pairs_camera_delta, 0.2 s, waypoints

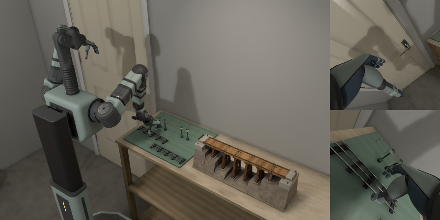R -64 136 2082, 6 85 52, 70 -41 59, 59, tips 13 3 104, 20 74 105, 5 75 105, -9 34 55. L -466 -351 2127, 6 85 52, -59 45 -67, 81, tips 13 10 103, 18 -89 104, 3 -89 105, -11 -90 102. Base. Camera 2092, -6 -85 -52

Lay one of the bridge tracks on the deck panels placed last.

R: position x=+0 y=+0 z=+0 grip=-8 thumb thumb_x=+0 thumb_y=+5 thumb_z=+0 index index_x=+0 index_y=-4 index_z=+0 middle middle_x=+0 middle_y=-5 middle_z=+0 ring ring_x=+1 ring_y=+1 ring_z=+0 | L: position x=+0 y=+0 z=+0 | base forward=+0 left=+0 turn_left=+0.0
